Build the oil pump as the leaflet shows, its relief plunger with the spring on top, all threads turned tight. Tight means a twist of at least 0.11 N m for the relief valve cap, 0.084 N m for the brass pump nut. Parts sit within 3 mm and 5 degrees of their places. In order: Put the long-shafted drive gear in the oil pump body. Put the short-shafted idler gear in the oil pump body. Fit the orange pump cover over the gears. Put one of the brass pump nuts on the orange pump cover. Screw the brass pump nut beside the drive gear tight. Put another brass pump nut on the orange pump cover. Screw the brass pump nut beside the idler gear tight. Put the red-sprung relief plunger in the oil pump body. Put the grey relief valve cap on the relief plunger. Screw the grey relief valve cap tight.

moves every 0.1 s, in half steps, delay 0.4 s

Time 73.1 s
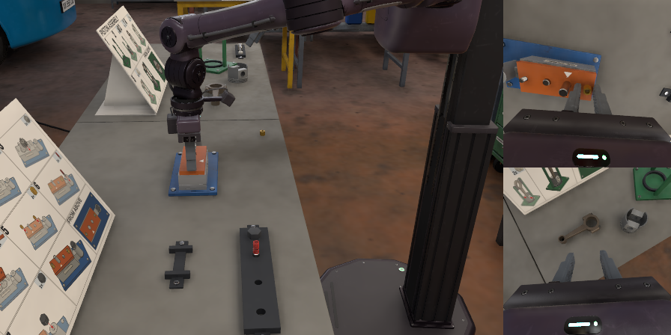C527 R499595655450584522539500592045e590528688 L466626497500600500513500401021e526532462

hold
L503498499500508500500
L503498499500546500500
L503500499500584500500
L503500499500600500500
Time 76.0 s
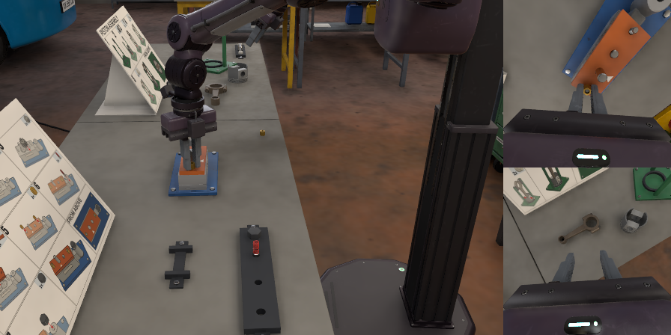C527 R499595655450584522540500592045e590528688 L466626497500600499589500546012e524521466

L503498499500520500500
hold
hold
L503498499500500500510
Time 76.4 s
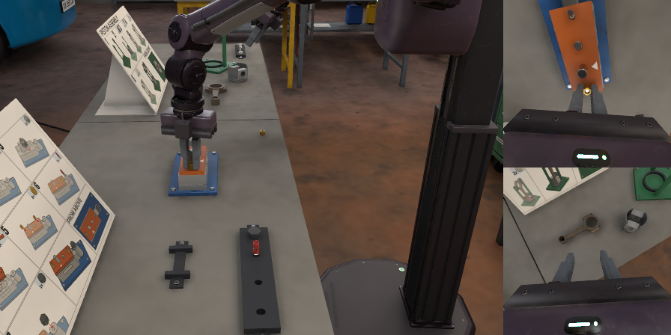C527 R499595655450584522539500592045e590528688 L466627497500600500595500470012e523519467

L503498499500500500509
hold
hold
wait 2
L503500499500476500500
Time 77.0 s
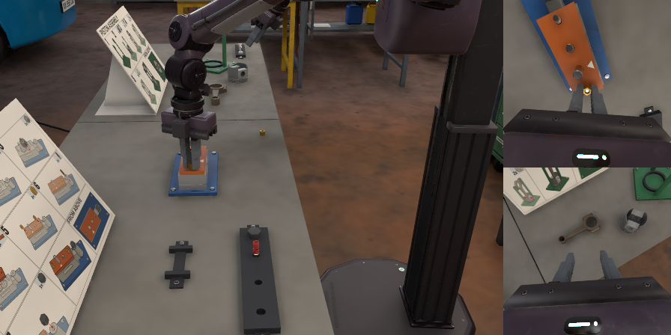C527 R499595655450584522539500592045e590528688 L466627497500600500592500461012e523518467

L503500499500432500500
L503500499500404500500
L502498496500396500500
L503500499500396500500
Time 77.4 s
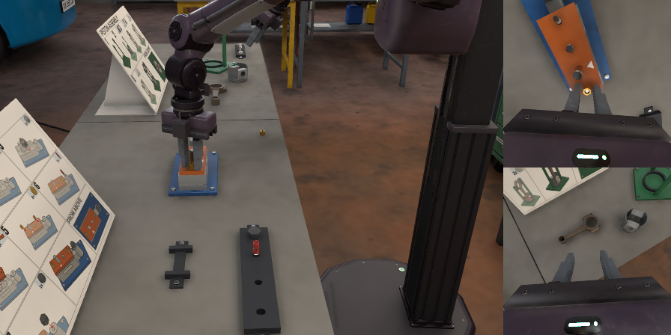C527 R499595655450584522540500592045e590528688 L466626497500600500593500464021e523518467

L503500499499396502500
L503498499499396502500
L503498499500396500500
L503500499500394500500
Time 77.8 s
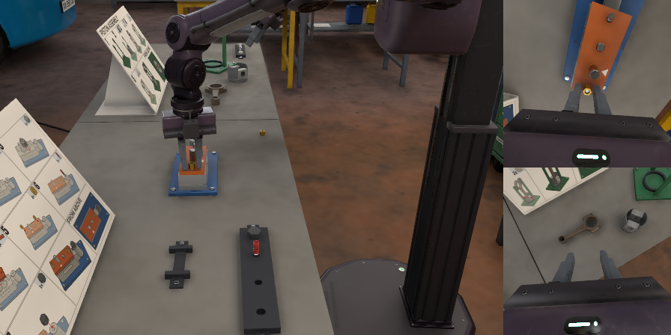C527 R499595655450584522539500592045e590528688 L466626497500600500594500534021e524523465

L503500499500394500500
L501498498500396500500
L501498498500396500500e495512506
L503500499500396500500e494498508
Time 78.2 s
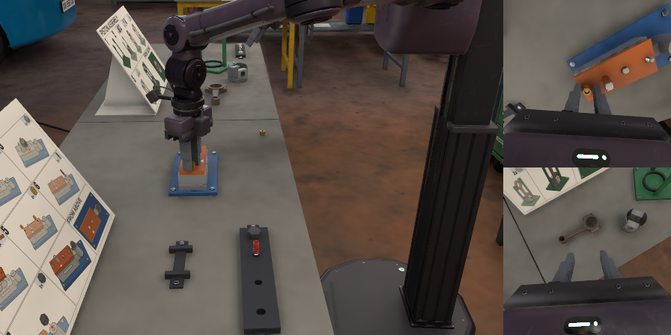C527 R499595655450584522539500592045e590528688 L466626497500600500541500591021e525528463

L504500500498396499500
L504498502500396500500e495502506
L503498499499394502500
L501496498499394502500e496500505
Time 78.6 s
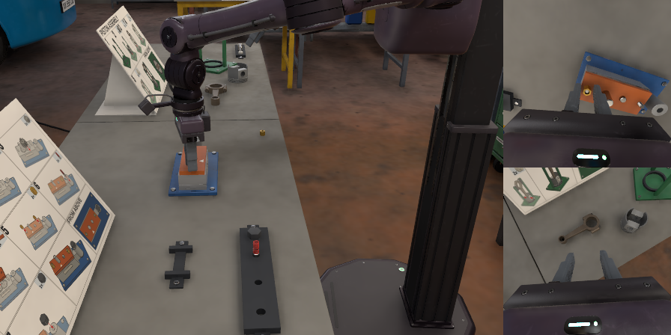C527 R499595655450584522539500592045e590528688 L466627497500600500463500593021e526532462

L503500499500396500500e497496507
L503498499500396500500e494496508
L503500499500394500500
L503498499500396500500e498502505
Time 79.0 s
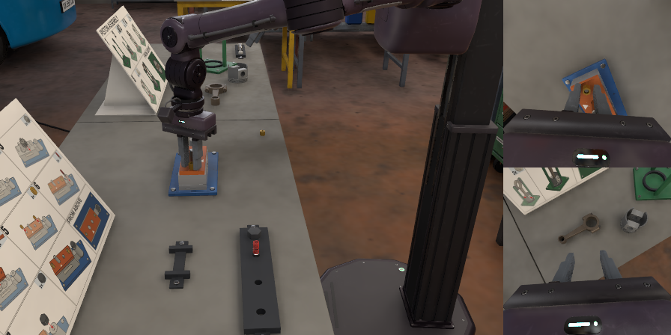C527 R499595655450584522539500592045e590528688 L466626497500600500407500537021e526532462

L503500497500396500500
L501498498500396500500e494500508
L503500497500394500500
L502496501500394500500e494496508
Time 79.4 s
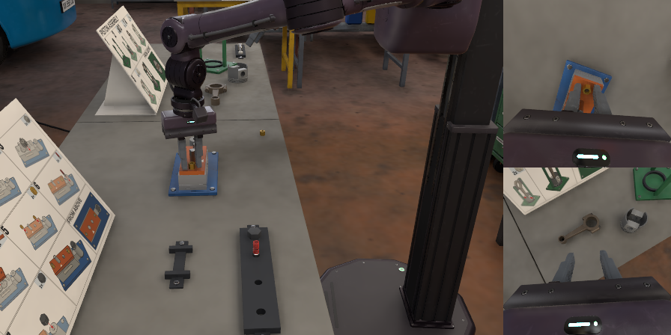C527 R499595655450584522539500592045e590528688 L466627497500600500409500459021e526532462

L504500500500396500500
L500498500500420500500
L503500497500462500500
L503498499500490500500
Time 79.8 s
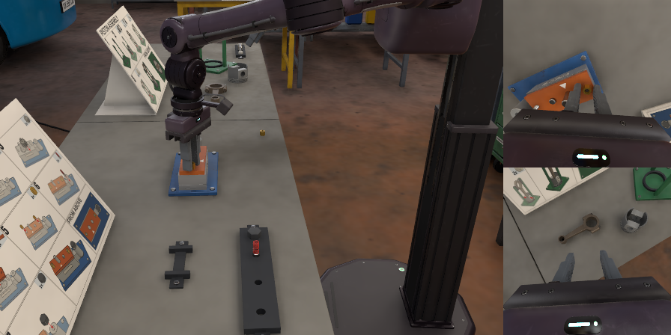C527 R499595655450584522539500592045e590528688 L466627497500600500466500406021e526532462

hold
hold
L503498499500502500479
hold
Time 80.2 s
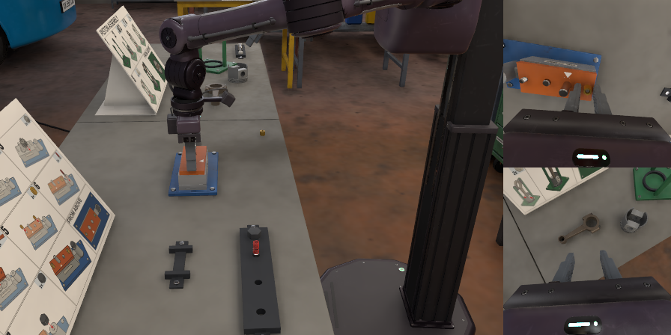C527 R499595655450584522539500592045e590528688 L466627497500600500513500401021e526533462

hold
hold
hold
hold
L503500499502524501500e492482507
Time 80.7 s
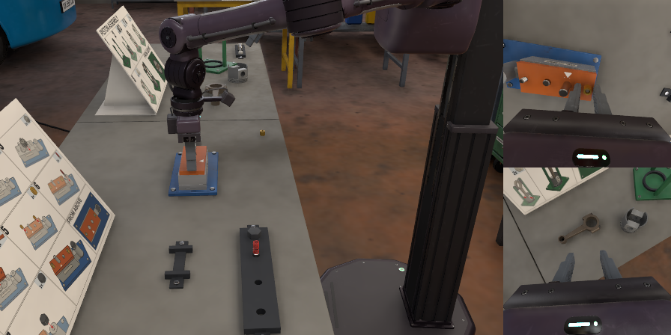C527 R499595655450584522539500592045e590528688 L466626497501600500512500401021e526533462

L503500499502566501500
L503500499500596500500e490476513
L503500499500604500500
L503500499500604500500
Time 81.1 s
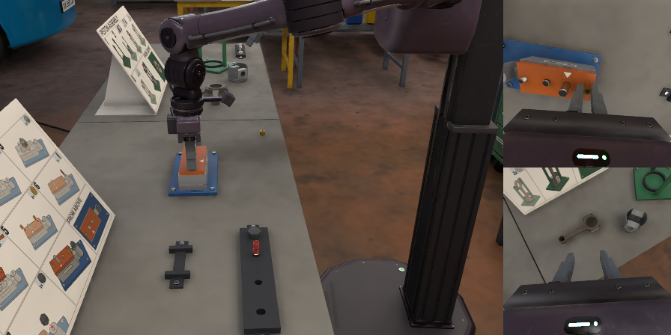C527 R499595655450584522539500592045e590528688 L466626497501600500512500401012e526533462

L503500499500606500500
L503500499500606500500
L503500499500604500500
L503500499502604501500
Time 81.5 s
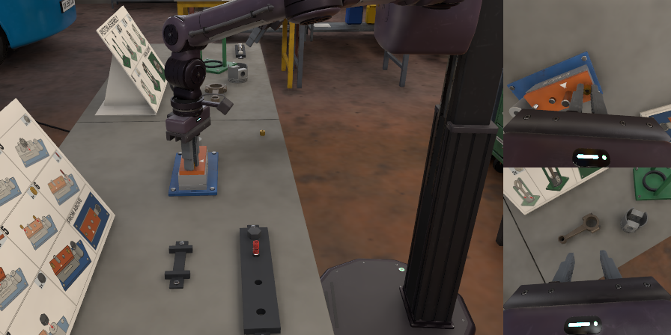C527 R499595655450584522540500592045e590528688 L466626497500600500451500413012e525527463

L503500499502606501500
L503500499500606500500
L503500499500606500500e494496513
L501500498500606500500e497506503
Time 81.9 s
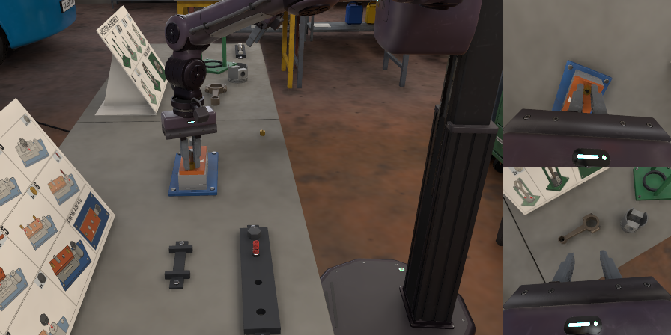C527 R499595655450584522539500592045e590528688 L466627497500600500403500475012e524524465

L501500498500604500500
L501500498500604500500e496502509
L501500498500606500500e498514504
L501500498501606498500
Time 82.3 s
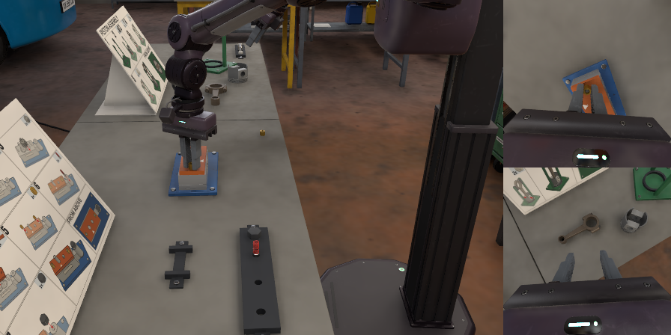C527 R499595655450584522539500592045e590528688 L466627497500600500415500553012e524521466

L501500498501604498500e496502505
L503500499502604501500
L503500499502606501500e498502504
L503500499500606500500e498508505
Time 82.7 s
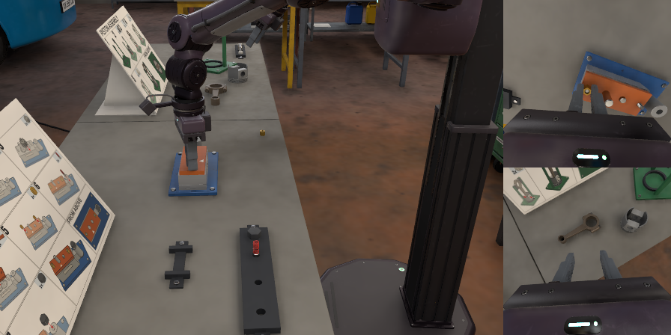C527 R499595655450584522539500592045e590528688 L466627497500600500480500598012e524521465

Re496502500 L503500499500604500500
L503500499500604500500e497500503
L503500499501606498500e497514501
L503500499501582498500
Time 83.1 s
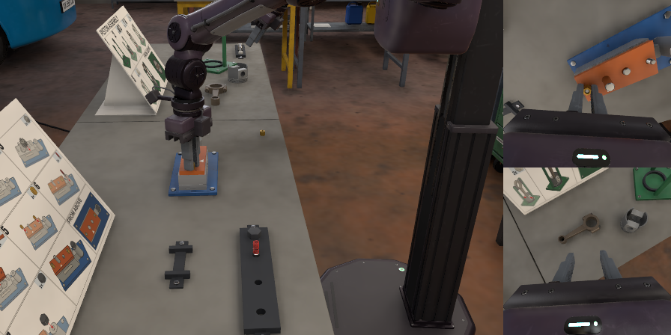C527 R499595655450584522539500592045e590528688 L466627497500600500557500582012e524521466

L503500499500540500500
hold
hold
L503500499502514501500
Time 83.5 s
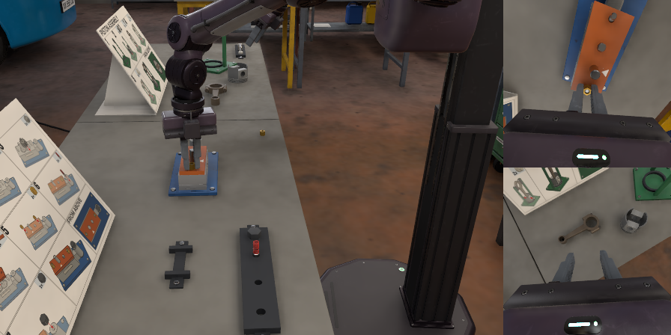C527 R499595655450584522540500592045e590528688 L466627497500600500599500516012e524521466

L503500499502526501500
L503500499500520500500
hold
hold
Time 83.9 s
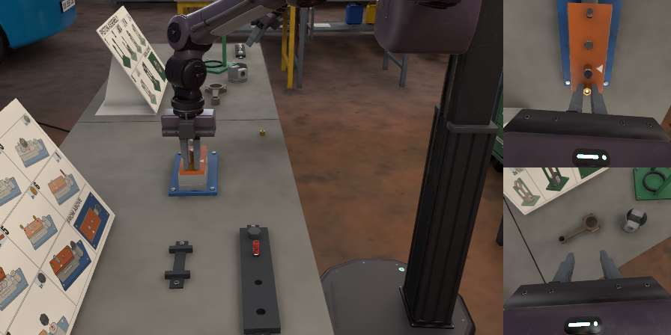C527 R499595655450584522539500592045e590528688 L466627497500600499600500499012e524521466

L503500499500500500514
hold
hold
hold
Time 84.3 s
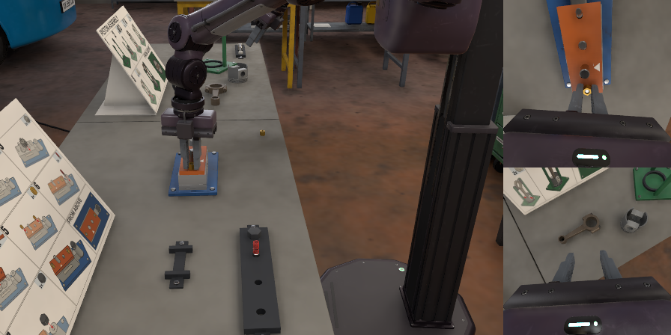C527 R499595655450584522540500592045e590528688 L466627497500600500599500487013e524520466

hold
hold
L501494498
L501478498
L504460502500496500500
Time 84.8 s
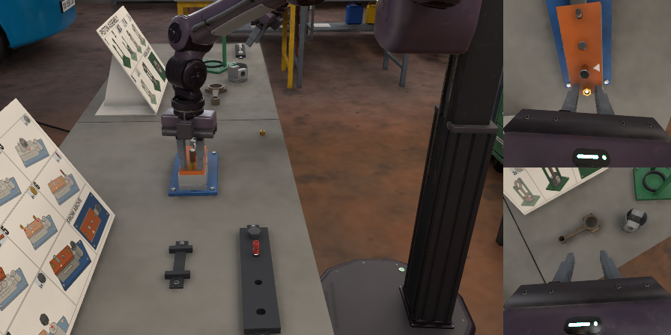C527 R499595655450584522539500592045e590528688 L466627497500600500599500487027e523520466

L513446519500478500500
L524446539500458500500
L529462553500440500500
L534484561500428500500
L536498569500424500500
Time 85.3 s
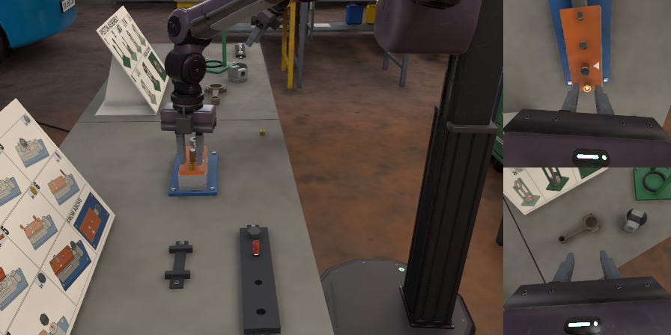C527 R499595655450584522539500592045e590528688 L466622498500600500599500488027e524518465

L539504573500422500500
L539504573500422500500e484508530
L538504570500422500500e483506532
L539504568502424501500e483504536
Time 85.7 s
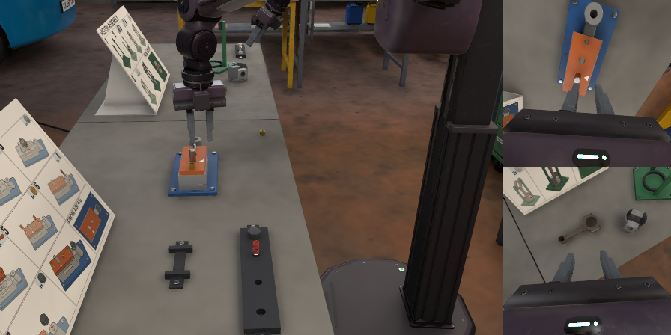C527 R499595655450584522540500592045e590528688 L472614509500600500595500531027e525517465

L537506568502422501500e483504536
L536506565500422500500e483510543
L536506565500422500500e484502545
L536506565500422500500e485504548
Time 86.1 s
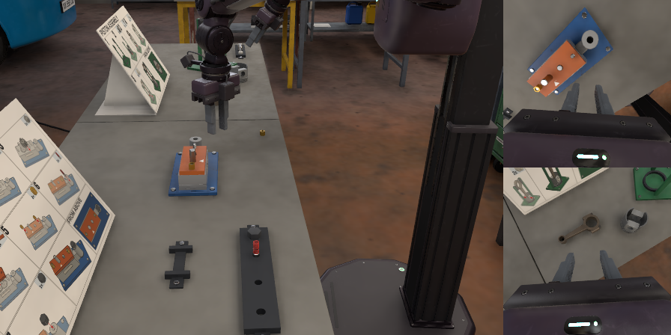C527 R499595655450584522539500592045e590528688 L480615525500600500562500579027e522519470

L534504566500422500500e486498551
L535506567500422500500e487508553
L537504568500422500500e489508559
L536506565500422500500e490508555
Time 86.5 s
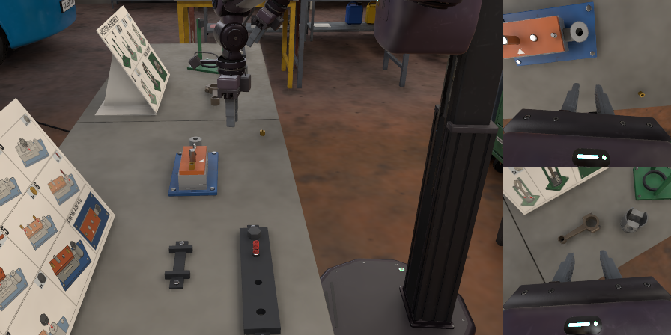C527 R499595655450584522540500592045e590528688 L488617540500600500507500600027e518520479

L535508562502424501500e494504557
L533514559502424501500e497512556
L532518556500424500500e498526556
L531524554500430500500e497532554
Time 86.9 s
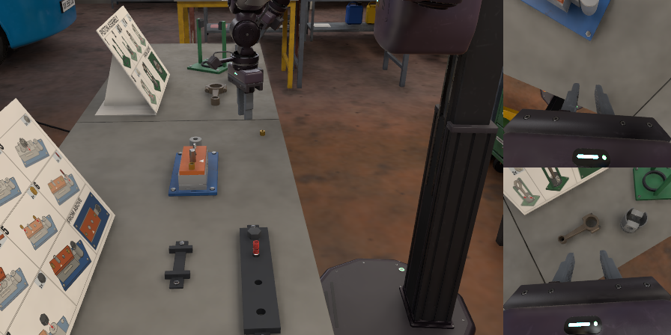C527 R499595655450584522539500592045e590528688 L496618556500600500450500587027e516521490

L528534550500440500500e502522558
L523544537500454500500e504528550
L515544525502466501500e504532535
L508536510502482501500e504526515
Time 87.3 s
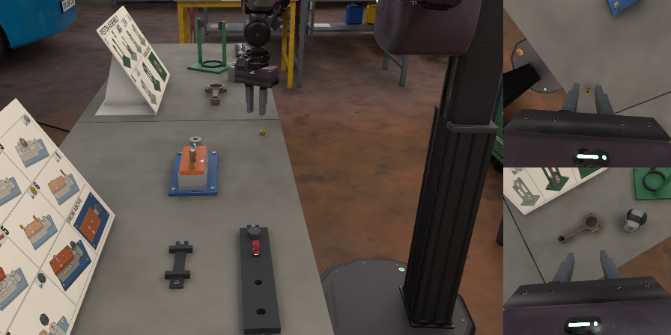C527 R499595655450584522539500592045e590529688 L503622569500600500410500544027e515524502

L503526499
L502512496
hold
hold
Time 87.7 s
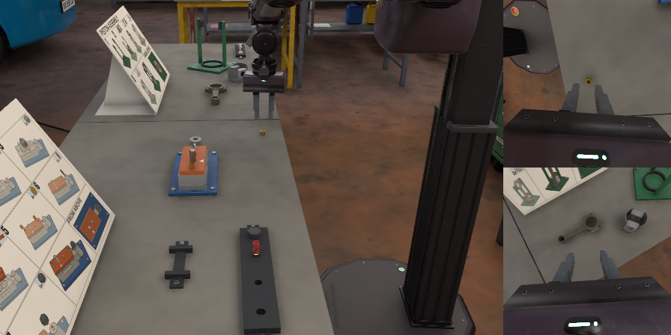C527 R499595656450584522539500592045e590528688 L508631578500600500400500509027e516530512

L503502499500508500500
L501504498500518500500
L499506497500528500500
L499508497500534500500
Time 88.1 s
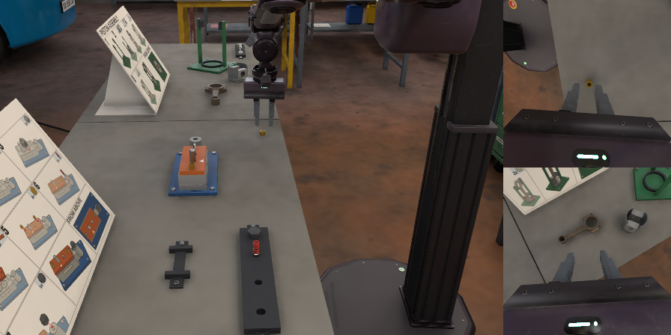C527 R499595655450584522539500592045e590528688 L508634578500600500400500507027e516532512

L499508497500540500500
L499506497500544500500
L500506500500540500500
L501506498502534501500
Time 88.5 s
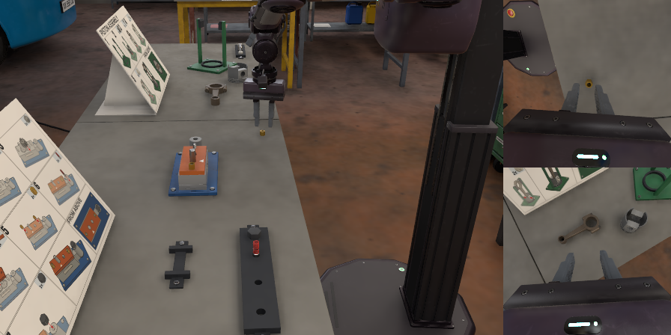C527 R499595655450584522540500592045e590528688 L508635579500600500402500519027e516532513

L501508498502526501500
L500510496500518500500
L501514498500510500500
L503516499
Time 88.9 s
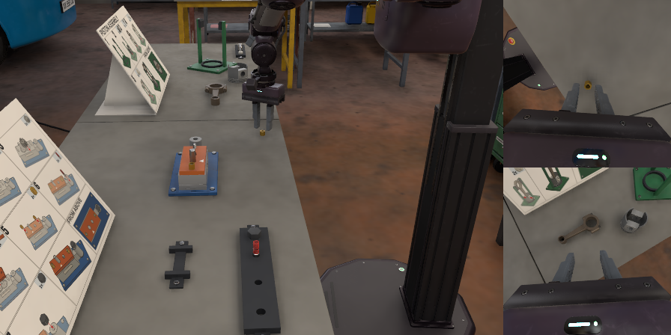C527 R499595655450584522539500592045e590528688 L507637579500600499413501548027e516531515

hold
hold
L501498498
hold
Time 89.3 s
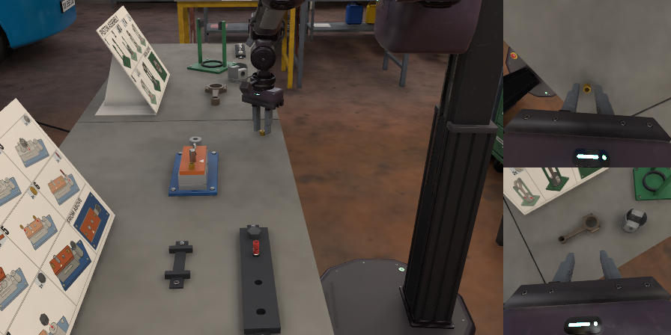C527 R499595655450584522539500592045e590528688 L507640579500600500421500561027e517531516

L501500498500500500473
hold
L503498497
L503498497
hold
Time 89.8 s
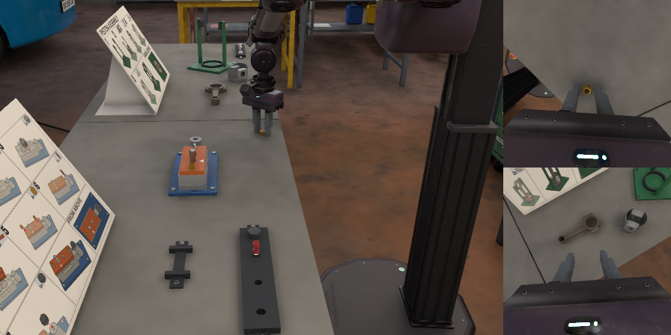C527 R499595655450584522539500592045e590528688 L507641579500600500421500561027e517532516

hold
L501496498
L500478496500496500500e498486499
L498458490500488500500e495474491
L485442475500474500500e494468471
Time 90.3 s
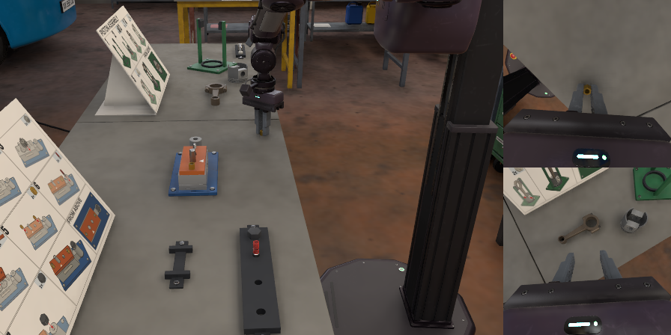C527 R499595655450584522539500592045e590528688 L507641579500600500421500561012e517532516

L471434458500460500500
L465442447500446500500
L460456442500434500500
L457468441500428500500
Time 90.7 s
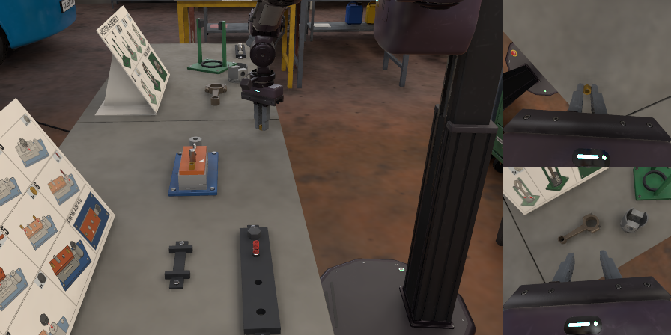C527 R499595656450584522539500592045e590528688 L506635577500600500417500555012e516529515

L456474438500428500500
L453478435500426500500e504500453
L449480428500426500500e505482460
L444480424500428500500e507478461
